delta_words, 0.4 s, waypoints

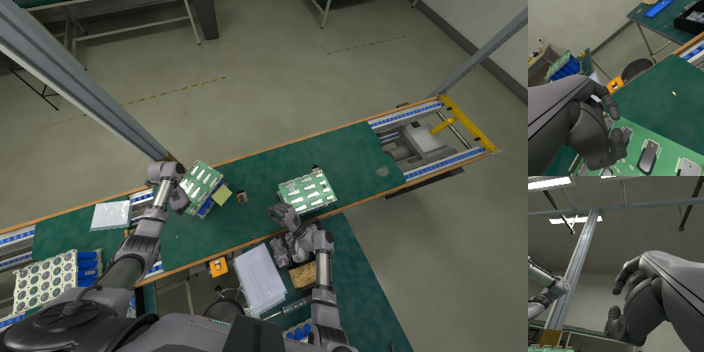R 15 722 131, -86 24 46, -4 -92 40, 7, tips 16 31 108, 22 62 109, 5 43 74, -11 40 66, -27 38 59. L -395 856 177, 0 100 0, -39 0 92, 4, tips 16 -33 108, 22 -60 109, 5 -43 68, -11 -41 61, -27 -39 55. Base. Camera 1829, 0 93 36, 100 0 0

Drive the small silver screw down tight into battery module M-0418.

R right 0 cw 1 close 1t499500500i500500499m500500499r500500500l500500500 L up 4 away 2 ccw 34 open 2t500502500i500498501m500500506r500501505l500501503 B500500500
